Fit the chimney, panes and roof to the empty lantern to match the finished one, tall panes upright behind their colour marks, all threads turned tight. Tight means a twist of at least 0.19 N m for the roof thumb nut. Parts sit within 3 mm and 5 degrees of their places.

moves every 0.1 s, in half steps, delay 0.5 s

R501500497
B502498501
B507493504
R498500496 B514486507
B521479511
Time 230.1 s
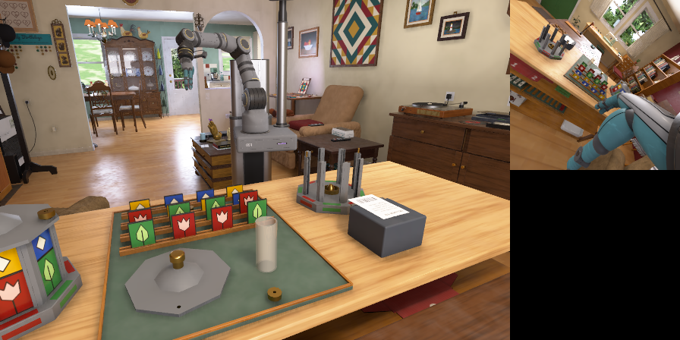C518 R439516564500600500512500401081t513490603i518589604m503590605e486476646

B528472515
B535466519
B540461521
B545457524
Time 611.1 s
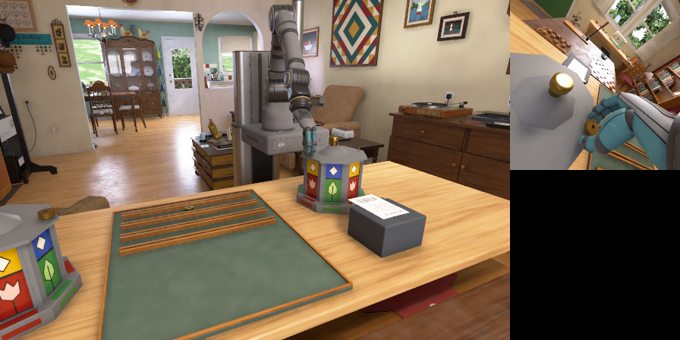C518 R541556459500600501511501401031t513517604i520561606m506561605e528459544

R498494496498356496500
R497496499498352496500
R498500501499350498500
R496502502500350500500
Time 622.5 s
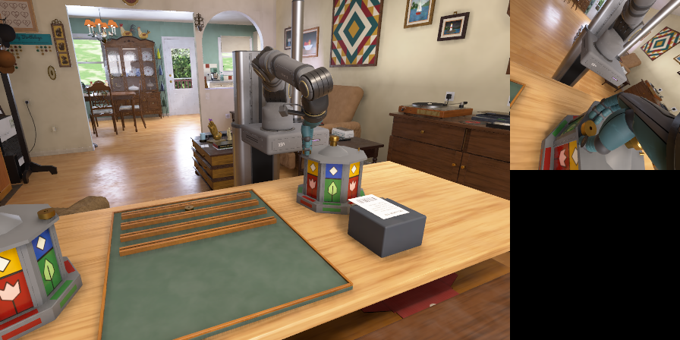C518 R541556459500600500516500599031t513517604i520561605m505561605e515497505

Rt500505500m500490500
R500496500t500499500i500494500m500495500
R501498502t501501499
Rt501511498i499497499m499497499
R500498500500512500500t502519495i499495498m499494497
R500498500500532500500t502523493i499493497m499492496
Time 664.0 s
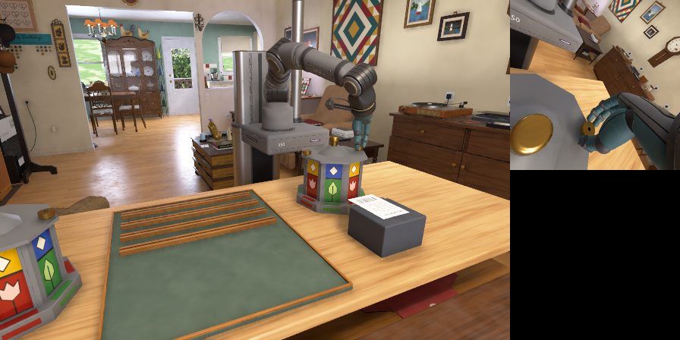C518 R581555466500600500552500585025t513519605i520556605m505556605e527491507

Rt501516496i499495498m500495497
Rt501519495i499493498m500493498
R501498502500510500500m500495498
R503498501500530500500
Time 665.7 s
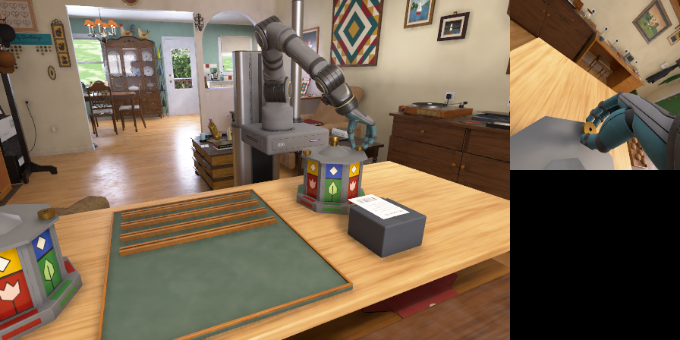C518 R581555466499600501599501489017t512521604i520550605m506552604e518471523

R497500499500564500500i498492497m499492497
R500500500500564500500e576500544
R500500500499566503500
R497500499499566503500e574510539
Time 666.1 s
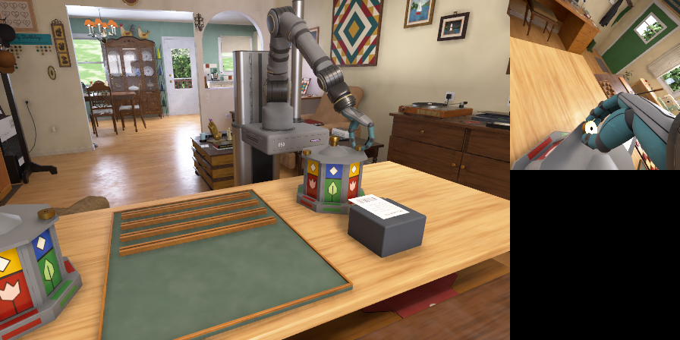C518 R581555466499600501568501427016t511523604i520551605m506553605e529461537

R497500499497568504500
R497500499497588504500e581524530
R497498499497614504500
R497498499498638505500
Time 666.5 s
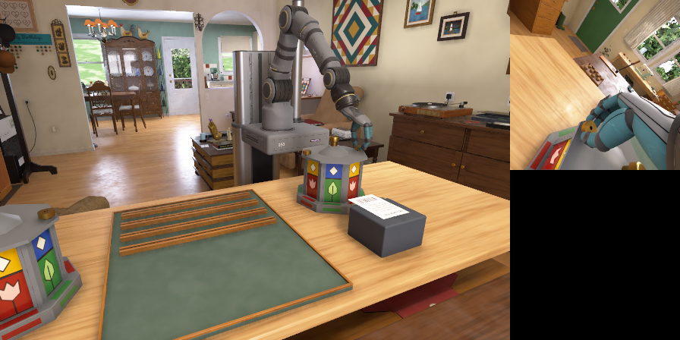C518 R581555466501600501539501408016t513523604i520552605m505553605e541460544

R497498499498650505500t501513496
R498498501498656505500
R499500503499656503500
R499500503498656501500
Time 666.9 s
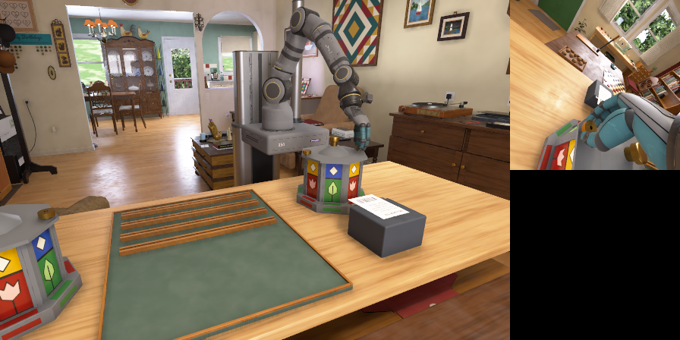C518 R581555466502600501503501400016t514524604i520552605m505553605e551462549

R500500504500654500500
R500500504500654500500t500514496
R500500504502652499500t500512497i499493498m500494498
R500500504503636501500t500505499i500497499m500498499
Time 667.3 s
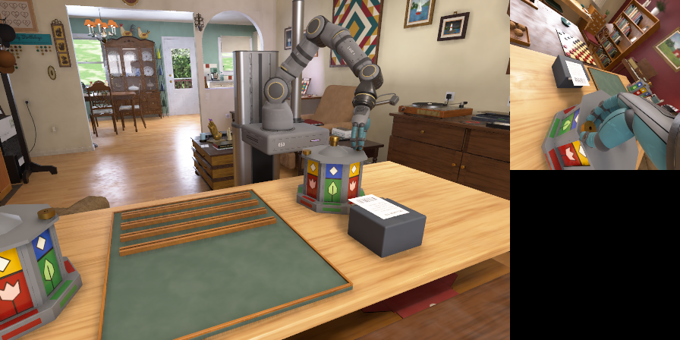C518 R580555465501600500434501425016t515523604i520552605m505552604e567470550

R500500504504612500500t501500500i500501500m500500499
R500500504503576501500t501499500m500501500
R499500503502542499500t501498500i499502500m500501500
R501498502t500498500i500502500m500502500
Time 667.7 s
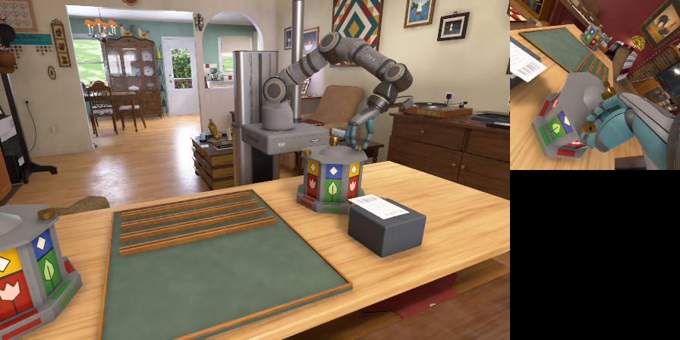C518 R580555465500600499400500498016t514523604i520551605m505552604e576485538

Rt500496500i500505500m500505500
R500498500500482500500t499496500i500507500m500506500
R497498499500458500500t499498500i500506500
R497500499500422500500m501503501
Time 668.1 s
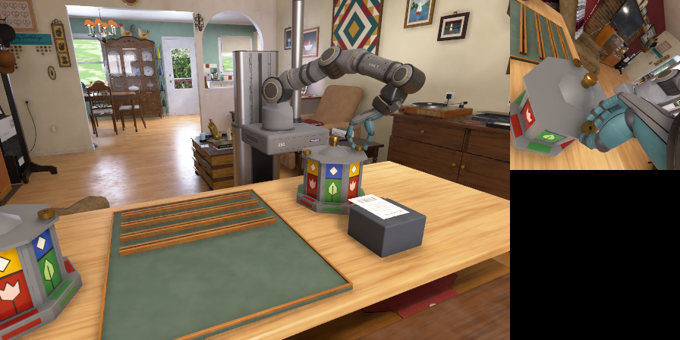C518 R580555466500600500419500559019t514521604i520553605m505554604e573497524

R497500499500390500500i500501500
R499498498500366500500
R499498498500352500500
R497498499501346502500
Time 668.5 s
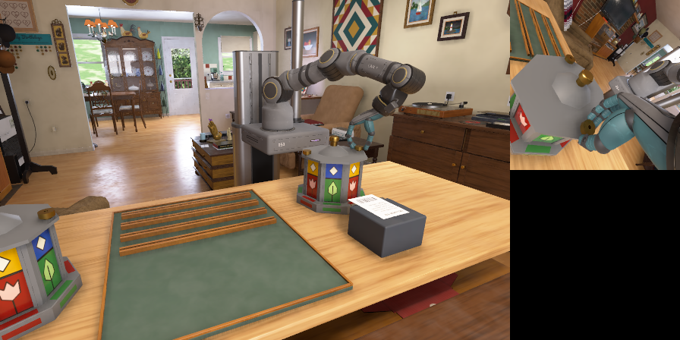C518 R580555466500600500423500564027t514518604i520558605m505558605e572498523

R498498501499344503500
R500500500499344503500
R501500502500346500500
R501502502500346500500
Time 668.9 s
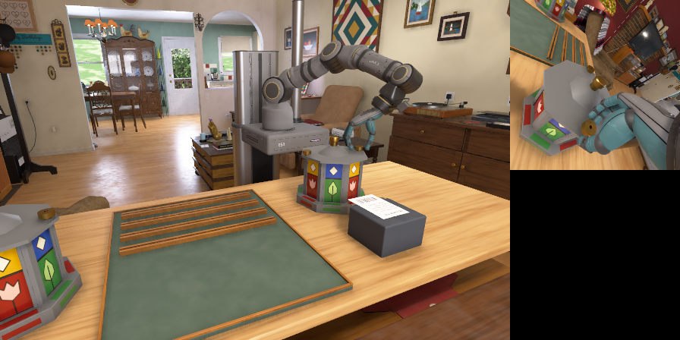C518 R580556466501600500402501522031t513517604i520561605m506561605e576490533

R503502501500348500500
R504502503499364498500
R504500503499388498500
R503498501499408498500
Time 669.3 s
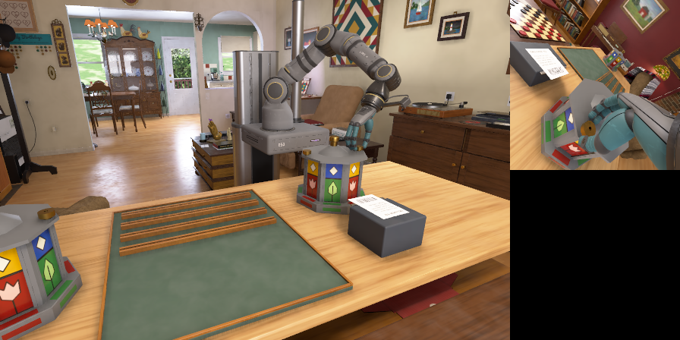C518 R580555465500600500417500444031t513517604i520561605m506561605e571475547

R502496499499420498500
R501496497499426498500
R498496496499432498500e418494459
R498496496497436499500
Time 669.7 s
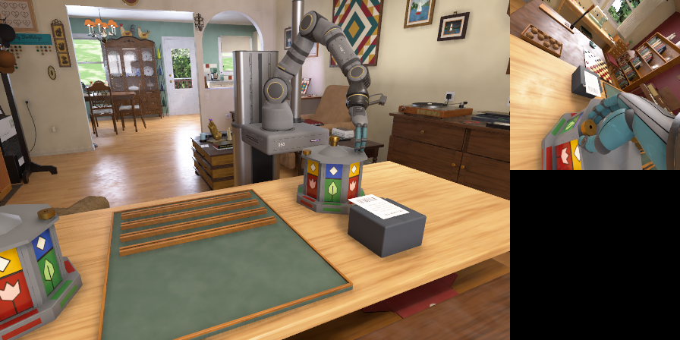C518 R580556466500600501482501402031t513517604i520561605m506561605e557464551

R498496496499436498500
R501496497500436500500e424512456
R501496497500418500500
R502496499499396498500e407538433
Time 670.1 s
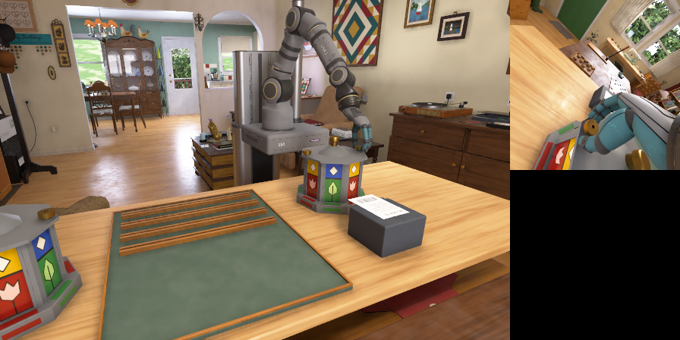C518 R581556466500600501528501404031t513517604i520561605m506561605e544460545

R501494497498374496500
R501494497500358496500m500501500
R501494497500350496500
R497498499501348497500
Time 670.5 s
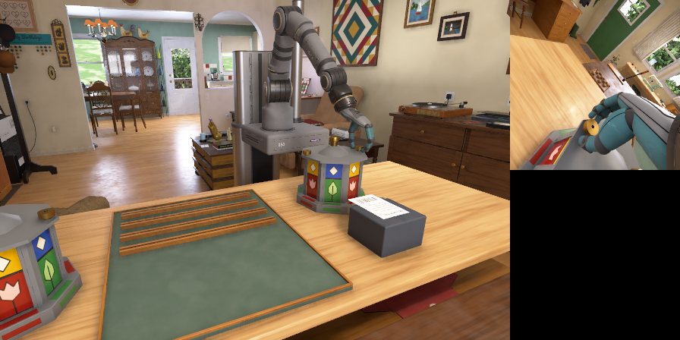C518 R580556466499600501558501419031t513517604i520561605m506561605e532461539

R495500498499348498500
R493502499500348500500m500499500
R494504501500362500500t500506500i500494500m500494500
R496504502501382502500t500511500i500489500m500489500
